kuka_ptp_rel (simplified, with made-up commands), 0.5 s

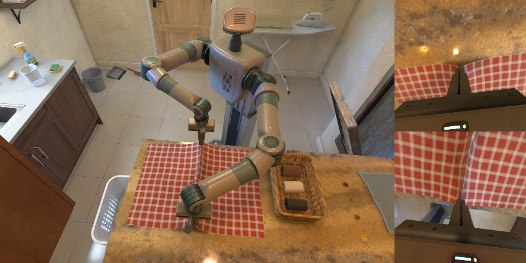R joints 102 -7 -97 98 -80 80 58, 438 182 57, 0 0 -100, 72 -69 0, 2. L joints 98 46 -101 59 -83 88 -121, 728 487 55, -1 0 -100, 73 -69 -1, 2. Torso joints 845. Camera 903 728 1013, -40 -50 -77, -77 63 -1

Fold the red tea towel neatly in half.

R: PTP_REL {A1 7.39, A2 7.55, A3 8.67, A4 1.09, A5 8.86, A6 8.96, A7 -16.74}
R: GRIP(1.2)
L: PTP_REL {A1 11.88, A2 5.40, A3 -0.64, A4 8.92, A5 2.57, A6 9.69, A7 15.31}
L: GRIP(0.0)
